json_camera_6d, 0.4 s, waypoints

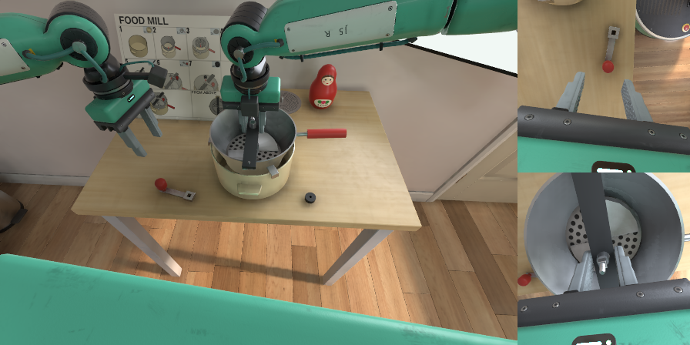R -13 -106 544, 1 51 86, 100 5 -5, 28. L -235 -67 499, 10 63 77, -29 76 -58, 51. Base. Camera 1335, 0 -60 -80
{"right": {"position": [-0.013, -0.106, 0.544], "rotation": [0.066, -0.859, 0.508, 0.998, 0.049, -0.046], "gripper": 0.028}, "left": {"position": [-0.235, -0.067, 0.499], "rotation": [0.952, 0.163, -0.257, -0.287, 0.763, -0.579], "gripper": 0.051}, "base": [0.000, 0.000, 0.000]}

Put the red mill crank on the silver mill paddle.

{"right": {"position": [-0.012, -0.119, 0.526], "rotation": [0.046, -0.855, 0.517, 0.999, 0.033, -0.036], "gripper": 0.046}, "left": {"position": [-0.209, 0.003, 0.554], "rotation": [0.919, 0.051, -0.391, -0.288, 0.763, -0.578], "gripper": 0.051}, "base": [0.000, 0.000, 0.000]}
